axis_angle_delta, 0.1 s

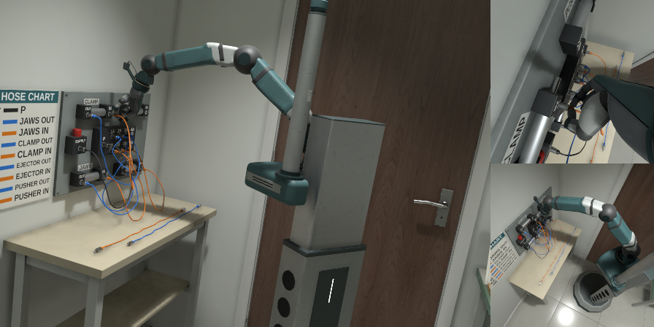R 588 484 380, 6 76 -64, 38 -61 -69, 0, tips 15 36 105, 18 57 108, 7 45 63. Base. Camera -1160 1144 602, 79 -58 -18, -56 -81 15

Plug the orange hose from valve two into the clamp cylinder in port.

position: 1.1 1.0 -0.1; rotation: 0.34 -0.70 0.63 0.7; thumb: 0.5 1.6 -1.0; index: 0.4 -1.8 -1.1; middle: 0.0 0.0 0.0
base: 0.0 0.0 0.0
